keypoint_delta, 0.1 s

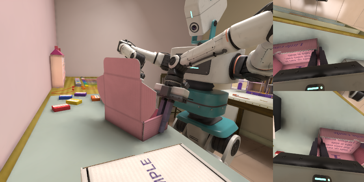R -58 232 649, -24 94 -24, 70 0 -71, 8. L 101 245 490, -25 94 -24, 70 0 -71, 9. Base. Camera 1072, 1 21 98, 100 -6 0

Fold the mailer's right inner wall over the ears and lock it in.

R499501499505500497498500504 L500502499510500490489500511 B500500500
